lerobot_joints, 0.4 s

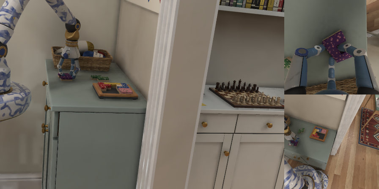R joints -26 28 -8 106 6 46 -93, 481 148 23, 0 0 -100, -30 95 0, 39, tips 0 -28 146, 24 14 146, -24 13 146. Torso joints 581. Base. Camera -399 -1575 541, 59 75 -29, 80 -59 12
{"j1.pos": -25.7, "j2.pos": 27.8, "j3.pos": -8.2, "j4.pos": 106.5, "j5.pos": 5.7, "j6.pos": 46.0, "j7.pos": -93.0, "grip.pos": 28, "thumb_x.pos": 0.0, "thumb_y.pos": -28.2, "thumb_z.pos": 146.2, "index_x.pos": 24.0, "index_y.pos": 13.8, "index_z.pos": 146.4, "middle_x.pos": -23.8, "middle_y.pos": 13.4, "middle_z.pos": 146.2, "t1.pos": 581.2, "forward.pos": 0.0, "left.pos": 0.0, "turn_left.pos": 0.0}

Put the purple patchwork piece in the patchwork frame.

{"j1.pos": -25.7, "j2.pos": 27.8, "j3.pos": -8.2, "j4.pos": 106.5, "j5.pos": 5.7, "j6.pos": 46.0, "j7.pos": -93.0, "grip.pos": 15, "thumb_x.pos": 0.0, "thumb_y.pos": -25.7, "thumb_z.pos": 145.8, "index_x.pos": 18.9, "index_y.pos": 10.7, "index_z.pos": 145.0, "middle_x.pos": -19.1, "middle_y.pos": 10.8, "middle_z.pos": 144.7, "t1.pos": 581.2, "forward.pos": 0.1, "left.pos": 0.2, "turn_left.pos": 0.0}
